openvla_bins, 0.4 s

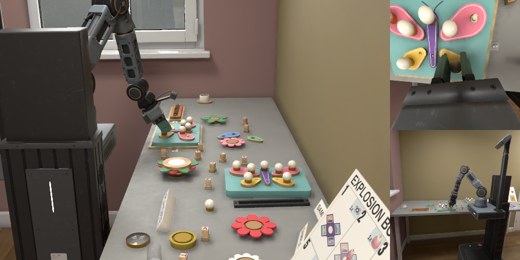R -113 -8 1845, 54 77 34, 17 30 -94, 24. Base. Camera 612, -2 -95 -30

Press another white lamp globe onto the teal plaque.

128 130 129 128 128 128 100 128 128 128
